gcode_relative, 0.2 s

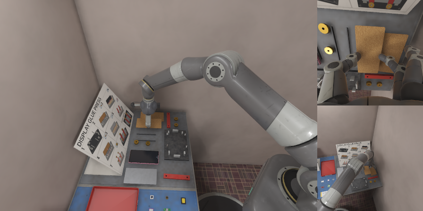R 748 -9 53, 0 0 -100, 69 -73 0, 49, tips 0 -38 176, 30 101 173, 0 35 178, -30 101 173. Base. Camera 274 421 810, 49 -53 -70, -72 -70 3

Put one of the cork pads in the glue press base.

G91 G1 X-14.6 Y-0.9 Z36.0 A0.0 B-0.2 C6.4 S34.5
M100 (index) 0.0 -5.5 2.3
M100 (ring) 0.0 -5.4 2.3
